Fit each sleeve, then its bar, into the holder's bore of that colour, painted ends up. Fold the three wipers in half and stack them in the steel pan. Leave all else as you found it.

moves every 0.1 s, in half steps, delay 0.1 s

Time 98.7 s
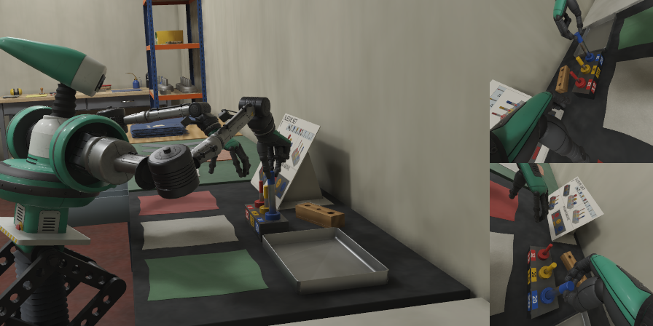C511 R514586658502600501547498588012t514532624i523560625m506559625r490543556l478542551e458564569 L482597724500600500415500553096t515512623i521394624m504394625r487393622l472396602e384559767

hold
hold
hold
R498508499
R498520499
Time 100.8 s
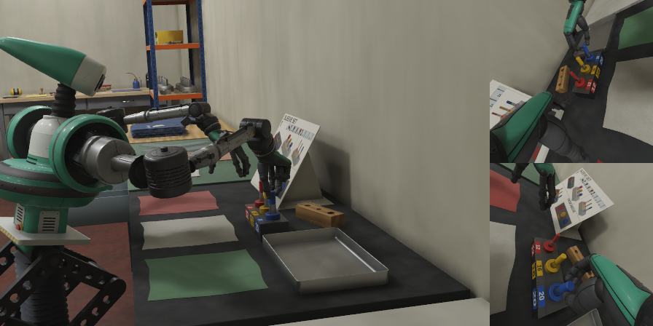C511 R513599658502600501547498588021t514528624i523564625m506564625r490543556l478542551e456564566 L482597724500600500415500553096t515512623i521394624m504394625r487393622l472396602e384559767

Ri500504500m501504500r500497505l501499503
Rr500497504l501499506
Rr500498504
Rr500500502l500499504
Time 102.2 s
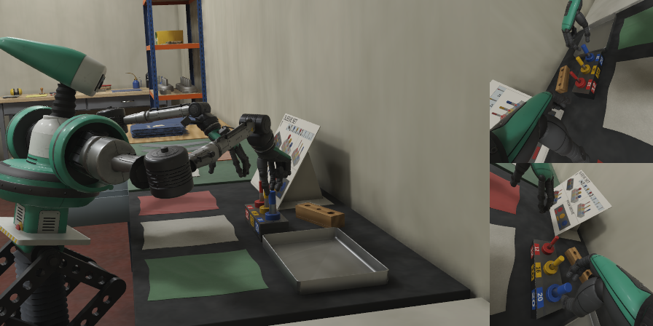C511 R513595658502600501547498588034t515523624i524571625m507571625r490540566l478539560e456564567 L482597724500600500415500553096t515512623i521394624m504394625r487393622l472396602e384559767

R500424500
R500420500
R500422500
R500438500
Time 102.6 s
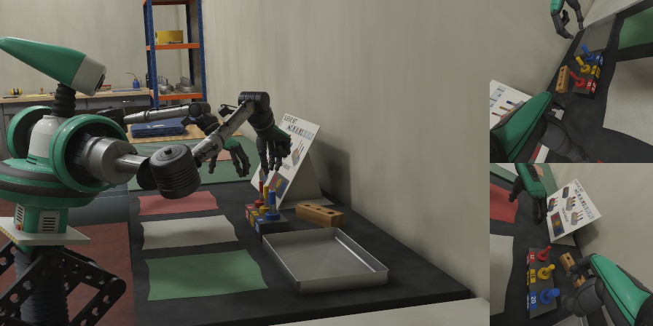C511 R513580658502600501547498588034t515523624i524571625m507571625r490540566l478539560e459565570 L482597724500600500415500553096t515512623i521394624m504394625r487393622l472396602e384559767

R500456500
R500476500
hold
hold
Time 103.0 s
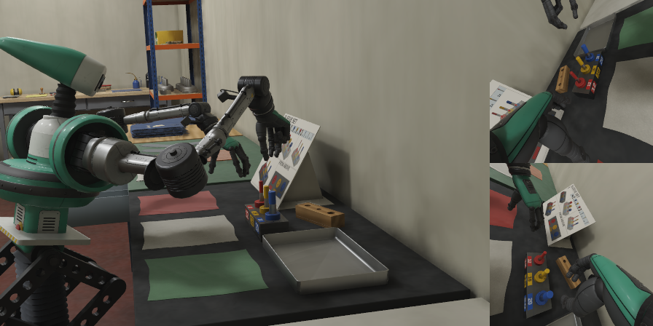C511 R513572658502600501547498588034t515523624i524571625m507571625r490540566l478539560e462565574 L482597724500600500415500553096t515512623i521394624m504394625r487393622l472396602e384559767

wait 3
R500500500
hold
hold
R499500504
R497502516501502502500e506496508
R493502540501506504500e516500523
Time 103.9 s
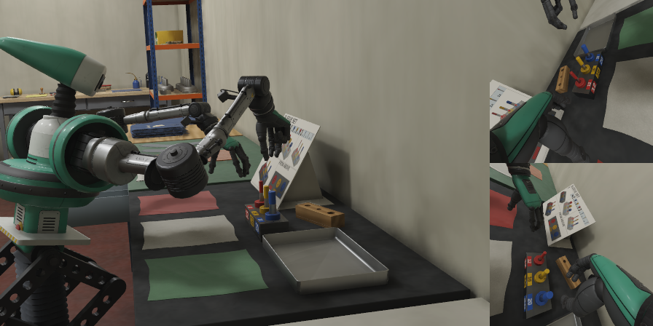C511 R513572658502600501547498588034t515523624i524571625m507571625r490540566l478539560e462565574 L482597724500600500415500553096t515512623i521394624m504394625r487393622l472396602e384559767

R484502568500510508500e532506549
R474502597499514510500e543508573
R466496617498516508500e547502589
R456486629497518503500e546492601
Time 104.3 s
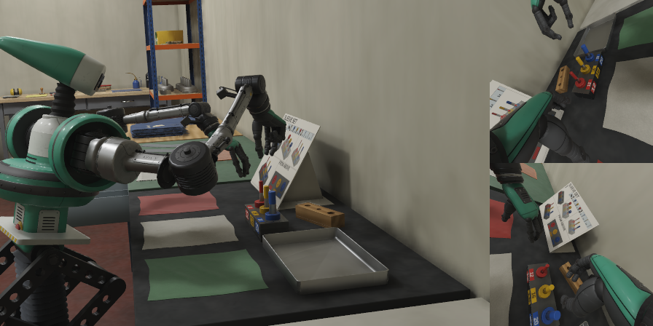C511 R510573673496600501553501584034t515523624i524571625m507571625r490540566l478539560e468566583 L482597724500600500415500553096t515512623i521394624m504394625r487393622l472396602e384559767

R448478629496520499500e538484605
R442474619497520495500e529478602
R446474599500518494500e518474589
R455478574500514492500e510478567
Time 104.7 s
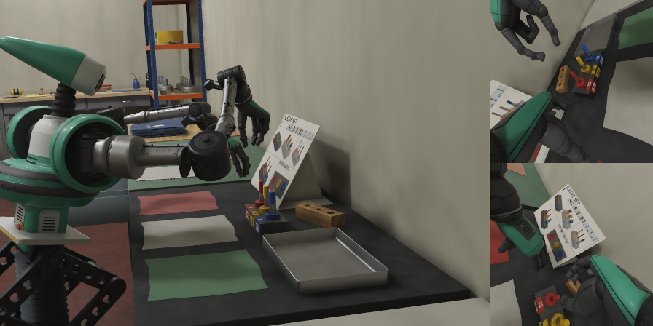C511 R499569698497600499564503577034t515523624i524571625m507571625r490540566l478539560e476563604 L482597724500600500415500553096t515512623i521394624m504394625r487393622l472396602e384559767

R472484546502508494500e504484543
R486492521
hold
hold
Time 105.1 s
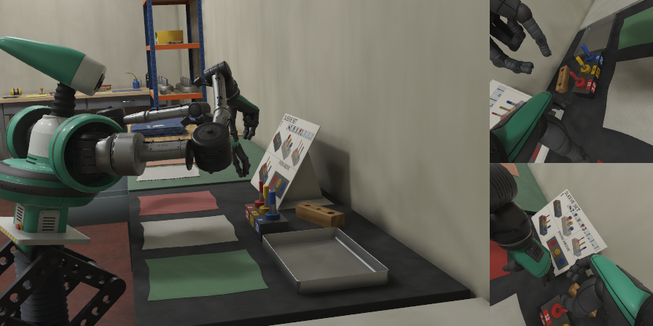C511 R494566707500600500568500573034t515523624i524571625m507571625r490540566l478539560e477560614 L482597724500600500415500553096t515512623i521394624m504394625r487393622l472396602e384559767

L500498500
hold
R499502502500502500500t500495500i500505500m500505500 L495498503t500496501i500504501m500504500r500505500l500503502
R497508510500504500500t500489500i500511500m500511500 L487500509500498500500i500502501m500501500
R493522525500508500500t500484500i500515500m500515500 L473500521500494500500t500501500i500503501m500501500r500501500l500501500
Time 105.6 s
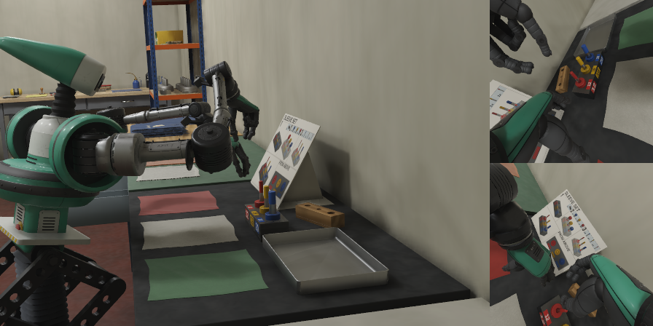C511 R494566707500600500568500573036t515522624i524572625m507572625r490540566l478539560e477560614 L481597724500600500415500553096t515511623i521396625m504395625r488395622l472396603e384559767

R485538546500512500500t500483500i500517500m500517500 L452500542500488500500t500499500m500502500r500501500l500501500
R480554563501516498500t500482500i500517500m500517500 L438498561500482500500e429494542
R476564576499520498500t500485500i500511501m500515500 L434500577500480500500r500501500e417494542
R476570583500522500500i500507500 L441500581500482500500e419496535
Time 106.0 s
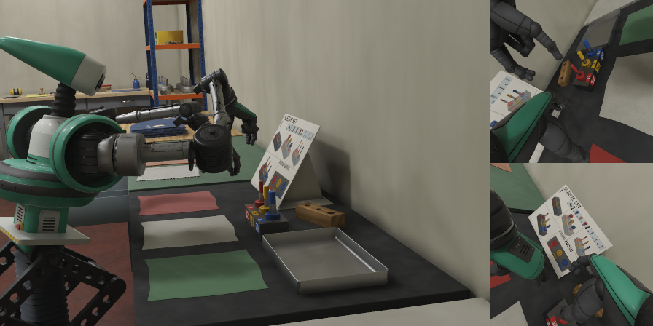C511 R492574715500600500574500567077t515501624i524594625m507593625r490540566l478539560e477562620 L473597732500600500411500546095t515508624i521398626m504397625r488398622l473402605e375559774

R475572584500524500500i500504500 L453500576500482500500
R475574584501524498500 L464500575499478502500
R475574584501522498500 L470500587499474502500
R476570581501522498500 L474498603500472500500
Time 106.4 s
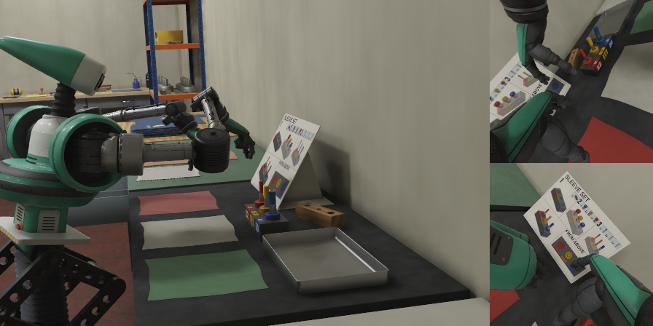C511 R487588732500600500584500554095t515492624i524602625m507602625r490540566l478539560e475566637 L463597748500600500406500533095t515508624i521399626m504398625r488398622l473402606e360559779

R478564575500520500500e470512575 L476498612500474500500
R480552561501518498500 L477498614500474500500e465496506
R488534542502512499500 L478500612500476500500e467494505
R493520525502508499500 L482498605502476501500
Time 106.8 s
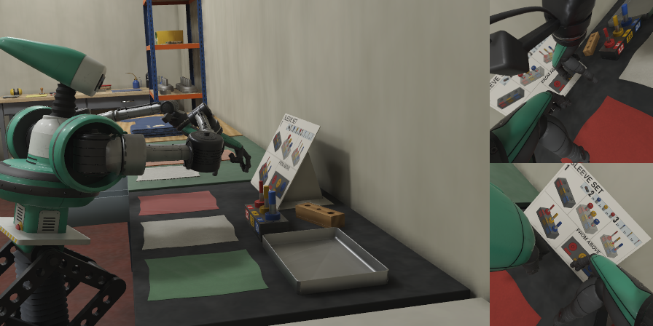C511 R483602748500600499591500541095t515492624i524602626m507602625r490540566l478539560e468569654 L457597773500600499401500513095t515508624i521399626m504398625r488398622l473402606e349559782

L489502586502476501500
R499500502500500500500 L501504569502476501500
R501498498 L511508555500482500500
L526512545500486500500
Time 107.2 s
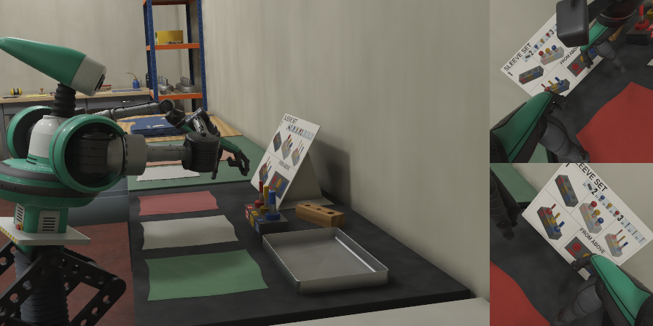C511 R482604750500600500592500539095t515492624i524602626m507602625r490540566l478539560e467569656 L455597788500600500400500498095t515508624i521399626m504398625r488398622l473402606e348559782

L546516541502484501500
L557518533502484501500
L550516521500488500500
L533510510501492498500
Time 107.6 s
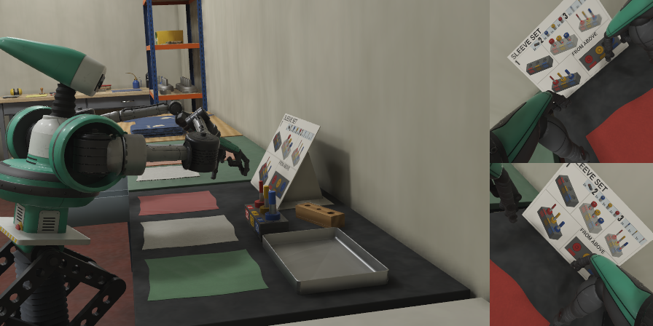C511 R482604750500600500592500539095t515492624i524602626m507602625r490540566l478539560e467569655 L463601797500600500401500487095t515508624i521399626m504398625r488398622l473402606e357560780

L514504502
hold
hold
hold
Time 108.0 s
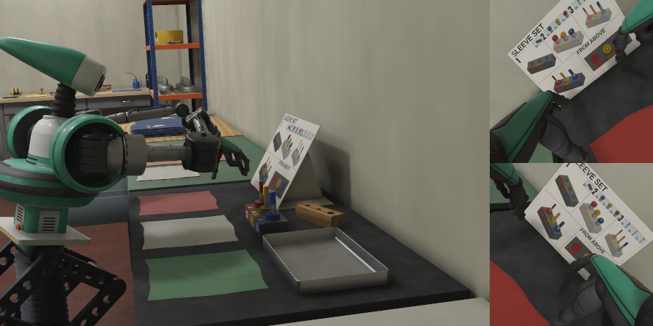C511 R482604750500600500592500539095t515492624i524602626m507602625r490540566l478539560e467569655 L467602798500600500401500484095t515508624i521399626m504398625r488398622l473402606e361561779

hold
B496503499
B489509496
B479517492
B470524488
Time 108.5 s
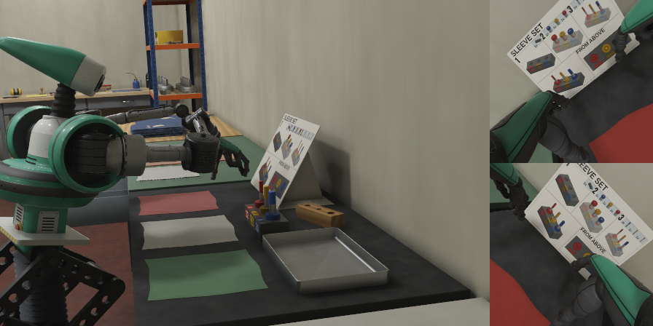C511 R481605750500600500592500539095t515492624i524602626m507602625r490540566l478539560e465569655 L467603798500600500401500484095t515508624i521399626m504398625r488398622l473402606e360561779

B462530486
B458533484
B457534484
B459533484
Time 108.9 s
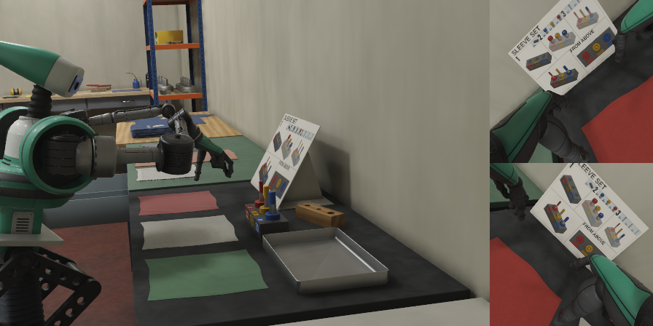C511 R466604746500600500594500535095t515492624i524602626m507602625r490540566l478539560e447569652 L453602795500600500401500488095t515508624i521399626m504398625r488398622l473402606e346561780

B463531486
B468526487
B476519491
B485511494
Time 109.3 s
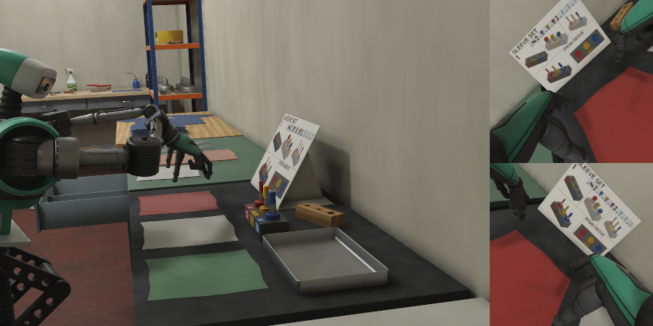C511 R449604743501600500595500532095t515492624i524602626m507602625r490540566l478539560e427569650 L439602792501600500400501492095t515508624i521399626m504398625r488398622l473402606e332561782

hold
hold
hold
hold
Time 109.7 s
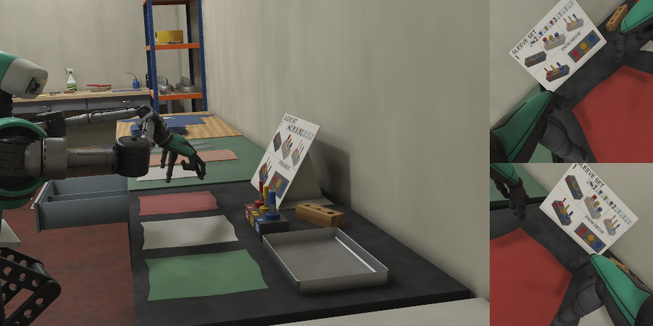C511 R446604742500600500595500530095t515492624i524602626m507602625r490540566l478539560e422569649 L436602791501600500400501493095t515508624i521399626m504398625r488398622l473402606e328561782

hold
hold
hold
hold
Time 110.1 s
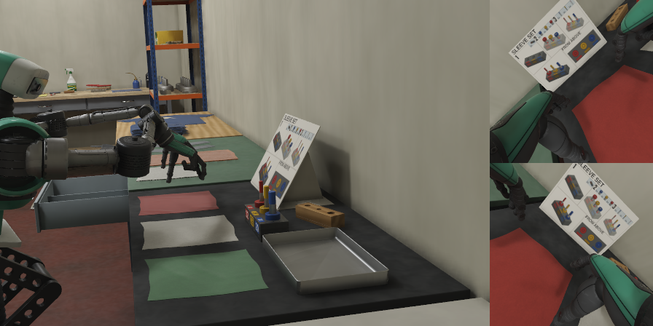C511 R446604742500600500595500531095t515492624i524602626m507602625r490540566l478539560e422569649 L436602792501600500400501493095t515508624i521399626m504398625r488398622l473402606e328561782

hold
hold
hold
hold
Rt500499500i499501500m499501500r500498509l501499503
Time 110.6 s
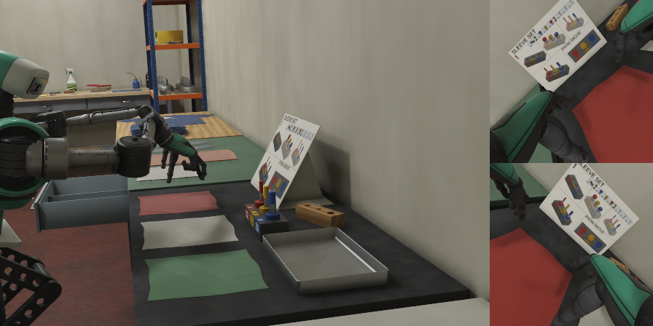C511 R446604742500600500595500530095t515492624i524602626m507602625r490540566l478539560e422569649 L436602792500600500400500493095t515508624i521399626m504398625r488398622l473402606e328561782

Rt500497499i498503499m498502500r498507535l501499520
Rt500497499m498504500r496537553l498518543
Rt500497499i498503499r495562542l491552542
Rm499502500r497556518l492563519
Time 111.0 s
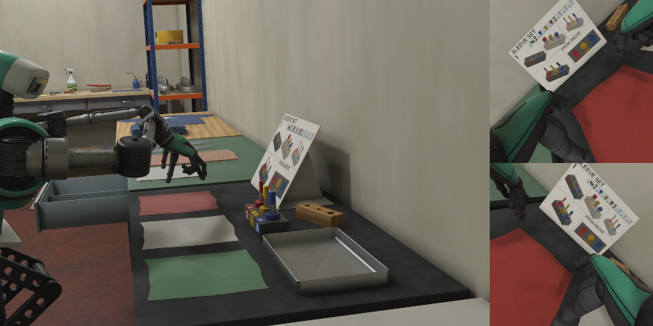C511 R446604742500600500595500531096t515489623i522605625m505605625r487560615l478546596e422569649 L436602792500600500400500493095t515508624i521399626m504398625r488398622l473402606e328561782

Rr502527502l496541500
Rr502512498l501517495
Rt500504502i500498501m500499500r502501499l501504498
R498508499t500506502i500499500r500500499 L500508500
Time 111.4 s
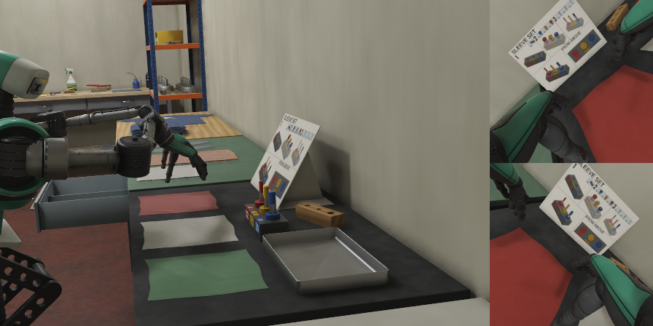C511 R446604742500600500595500531096t515488623i521605624m504606625r487603622l472600605e422569649 L436602792500600500400500493095t515508624i521399626m504398625r488398622l473402606e328561782

R498522499t500512503i500497501m500498500 L501522498
R496546499501500498500t500501501m500497500l500501500 L501548498501502498500
R496568499501502496500t500504501i500495502m500499500 L501568498501502496500
R494578498501502496500t500496499i500499500m500499500l500502499 L501580498
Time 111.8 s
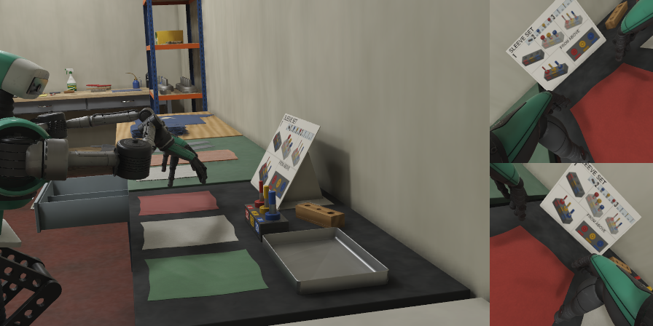C511 R446608742501600500595499530092t515496625i521603625m504604625r487603622l472602604e422572649 L436606791501600500400501493095t515508624i521399626m504398625r488398622l473402606e328563782

R496572501t500501500m500499500l500499500 L501574498501500498500
R496560499t500506501i500499500m500497500 L501562498
R498550499t500513502i500497500m500496500e496516499 L498550499501500498500
R498536499t500495499i501505499m500499500 L498534499
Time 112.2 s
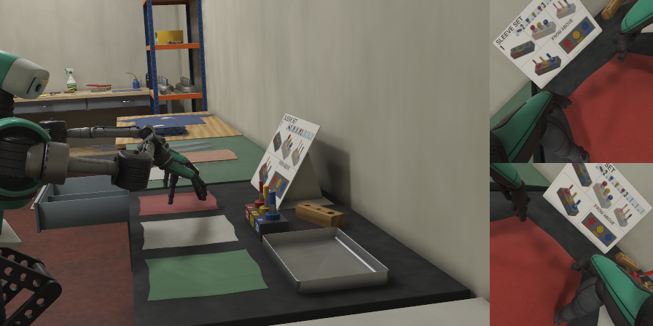C511 R445624742502600500595498530085t515499626i520595627m504602625r487603622l473598605e421580648 L437623791502600500400502494095t515508624i521399626m504398625r488398622l473402606e328570782

R500522500m500501500 L498524499
R499514498t501489498 L500512500
R496514499500500500500t501488497
Rt501487497i500502499
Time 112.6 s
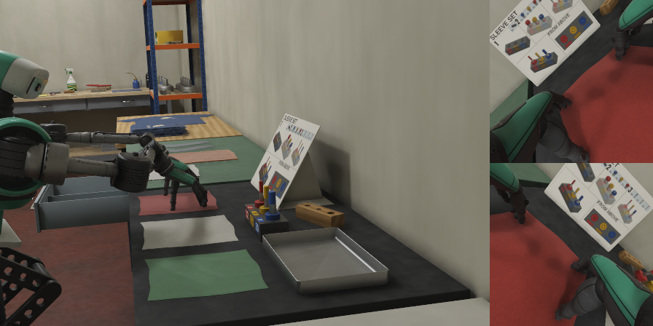C511 R446627742502600501596498529085t515500626i521600626m504601625r487603622l473598606e421580648 L436627791503600501400503494095t515508624i521399626m504398625r488398622l473402606e328571782

R494512498t501486496
Rt501485496
Rt501485496 L500500500
Rt501486496 L500504500t499500500e502494501
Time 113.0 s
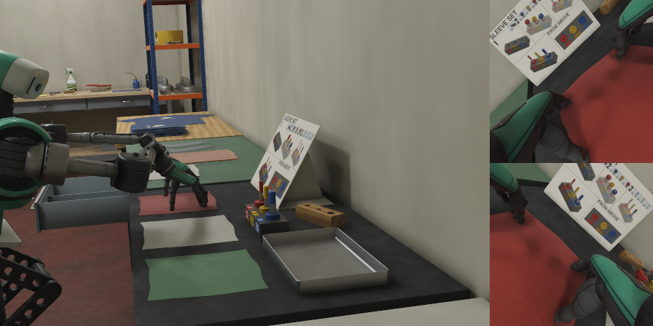C511 R446627742502600501596498529089t515496625i521599626m504602625r487603622l473598606e421580648 L436627791503600501400503494095t515508624i521399626m504398625r488398622l473402606e328571782

Ri500504498 L500506500
hold
Ri500505498
Ri500506498
Ri500506497m500501500
Ri500506497 Lt500499500
